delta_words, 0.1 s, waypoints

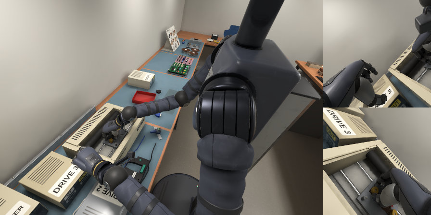R -215 703 539, 0 100 0, -100 0 1, 4, tips 11 34 124, 18 62 125, 7 45 69, -10 42 61, -22 41 55. L -255 584 339, -51 82 25, 64 56 -52, 40, tips 15 -9 124, 15 -84 126, 6 -44 74, -10 -40 66, -22 -39 60. Base. Camera 764, 6 63 77, 100 -10 0

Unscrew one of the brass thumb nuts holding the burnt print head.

R right 0 tipaway 0 close 4t502523495i502479493m500500501r500500500l500500500 L right 0 tipaway 0 open 1t500501500i500499500m500500500r500500500l500500500 B500500499
